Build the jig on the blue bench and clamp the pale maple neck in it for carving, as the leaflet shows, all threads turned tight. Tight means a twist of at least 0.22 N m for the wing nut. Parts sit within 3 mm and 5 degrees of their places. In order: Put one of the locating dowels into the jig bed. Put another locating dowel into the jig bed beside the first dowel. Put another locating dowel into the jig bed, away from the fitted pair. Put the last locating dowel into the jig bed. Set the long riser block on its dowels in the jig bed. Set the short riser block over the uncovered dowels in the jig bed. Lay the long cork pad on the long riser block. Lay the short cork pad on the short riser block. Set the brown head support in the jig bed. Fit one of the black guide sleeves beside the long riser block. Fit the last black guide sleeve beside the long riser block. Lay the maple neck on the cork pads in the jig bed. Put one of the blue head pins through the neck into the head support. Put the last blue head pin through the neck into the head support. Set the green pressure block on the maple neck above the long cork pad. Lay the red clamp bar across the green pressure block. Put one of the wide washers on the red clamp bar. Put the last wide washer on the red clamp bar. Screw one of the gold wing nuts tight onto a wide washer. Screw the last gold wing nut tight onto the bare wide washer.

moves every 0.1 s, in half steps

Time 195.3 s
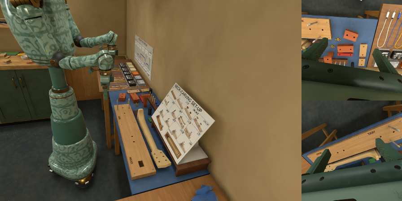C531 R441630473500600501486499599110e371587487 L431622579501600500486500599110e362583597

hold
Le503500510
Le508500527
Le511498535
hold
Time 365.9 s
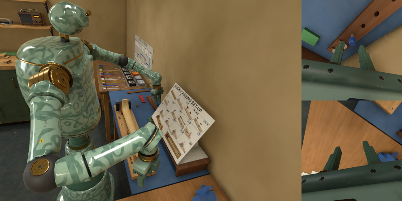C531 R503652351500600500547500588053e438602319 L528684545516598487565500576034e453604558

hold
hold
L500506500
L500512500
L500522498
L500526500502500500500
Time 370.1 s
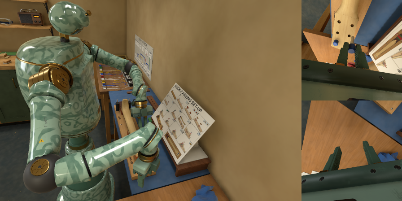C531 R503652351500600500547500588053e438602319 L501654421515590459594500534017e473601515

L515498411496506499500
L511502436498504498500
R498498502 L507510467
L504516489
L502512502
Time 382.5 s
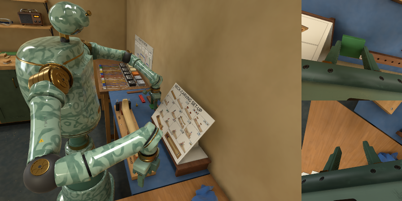C531 R503651351500600500547500588053e438602319 L516668510501600501465500594049e462594552

L498410502
L492428503
L483450507
L460474514500502500500
L435490524
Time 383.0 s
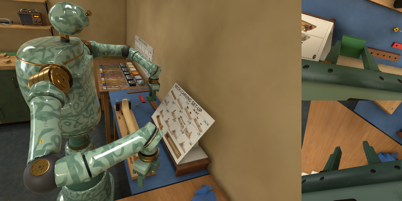C531 R503652351500600500547500588053e438602319 L510654512501600501466500594049e459585558

L412498533
L398500537500502502500
L393500540
L391500540498502502500
L390500538498502502500
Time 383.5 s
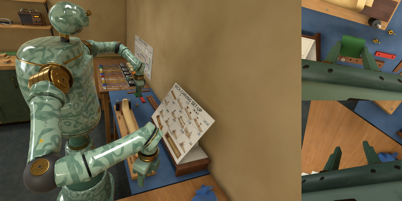C531 R503651351500600500547500588053e438602319 L484654522501600500467500595049e441583574

L390502538500504502500
L394508538
L402518537500502500500
L423542529
L448564518
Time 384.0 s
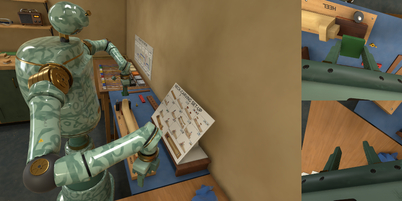C531 R503651351500600500547500588053e438602319 L460661530501600500469500595049e418583584

L473578510
L490578503
L498562500
L500540500
L500518500e510504497
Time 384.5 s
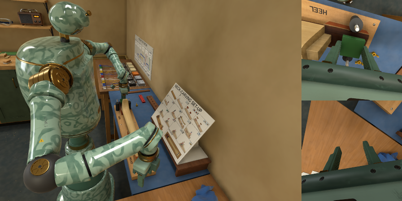C531 R503651351500600500547500588053e438602319 L458676531501600500469500595049e419589583

Le506496499
hold
hold
L498500500
L498502498
L497504496502500498500
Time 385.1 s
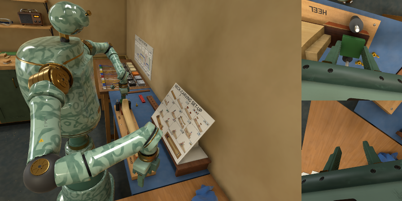C531 R503651351500600500547500588053e438602319 L458677531501600500469500595049e420589582

L499506496
L500508498
L498508500
L498508500
L498508500
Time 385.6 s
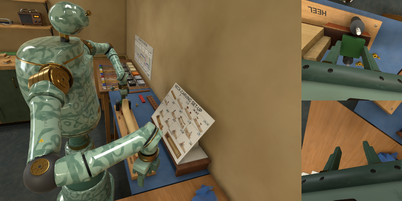C531 R503651351500600500547500588053e438602319 L458679530502600501469500595049e421590582

L500508500
L500506500
L500506500
hold
hold
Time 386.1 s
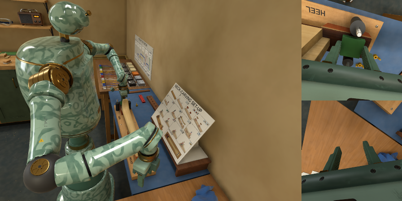C531 R503651351500600500547500588053e438602319 L458681530502600501469500595049e421591582

hold
L500500500500500500510
L500500500500500500509
hold
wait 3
L498490500
